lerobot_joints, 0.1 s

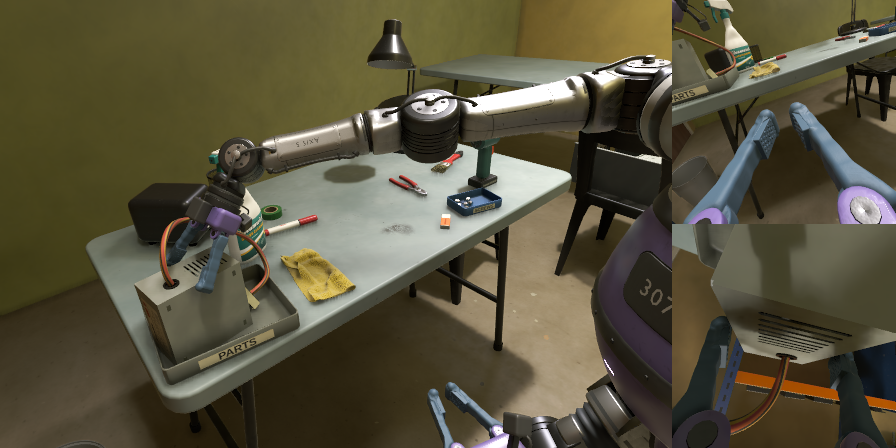R joints 86 11 -110 11 -37 52 125, 804 -233 145, 52 44 -73, -65 76 0, 100. L joints 29 31 -73 90 -3 25 -140, 421 -34 4, 26 -96 3, -96 -26 0, 14. Torso joints 163. Camera 582 389 548, -5 -88 -48, -99 9 -7
{"right_j1.pos": 86.3, "right_j2.pos": 10.9, "right_j3.pos": -109.6, "right_j4.pos": 11.2, "right_j5.pos": -36.5, "right_j6.pos": 52.2, "right_j7.pos": 125.3, "right_grip.pos": 100, "left_j1.pos": 28.8, "left_j2.pos": 31.5, "left_j3.pos": -72.6, "left_j4.pos": 89.5, "left_j5.pos": -3.3, "left_j6.pos": 25.4, "left_j7.pos": -140.1, "left_grip.pos": 14, "t1.pos": 163.1}

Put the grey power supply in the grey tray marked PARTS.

{"right_j1.pos": 86.4, "right_j2.pos": 11.1, "right_j3.pos": -109.7, "right_j4.pos": 11.5, "right_j5.pos": -36.6, "right_j6.pos": 52.2, "right_j7.pos": 125.5, "right_grip.pos": 60, "left_j1.pos": 28.8, "left_j2.pos": 31.5, "left_j3.pos": -72.6, "left_j4.pos": 89.5, "left_j5.pos": -3.3, "left_j6.pos": 25.4, "left_j7.pos": -140.1, "left_grip.pos": 14, "t1.pos": 163.1}
